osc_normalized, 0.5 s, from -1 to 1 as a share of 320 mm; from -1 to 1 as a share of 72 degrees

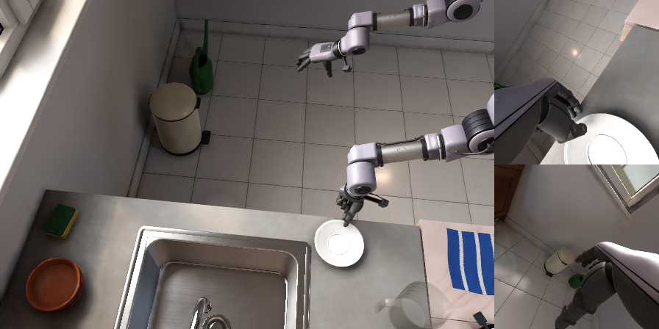R 509 -169 919, 7 -17 -98, 99 -10 9, 96, tips 15 -12 123, 26 105 124, 5 106 125, -16 106 122, -40 102 103. L 369 406 885, 17 52 -84, 26 80 55, 20, tips 15 -30 125, 22 -64 125, 5 -64 125, -11 -40 66, -27 -38 60. Base. Camera 609 969 2104, 7 -51 -86, -99 -14 0

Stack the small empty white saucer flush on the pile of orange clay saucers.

[0.000, 0.000, 0.000, 0.000, 0.000, 0.000, -1.00, 0.000, 0.000, 0.000, 0.000, 0.000, 0.000, 0.000, 0.000, 0.000, 0.000, 0.000, 0.000, 0.000, 0.000, 0.000, 0.006, 0.020, -0.027, 0.000, 0.000, 0.000, 0.57, 0.000, 0.000, 0.000, -0.001, -0.005, 0.003, 0.000, -0.005, 0.004, 0.000, 0.000, 0.000, 0.000, 0.000, 0.000, 0.000, 0.000, 0.000]
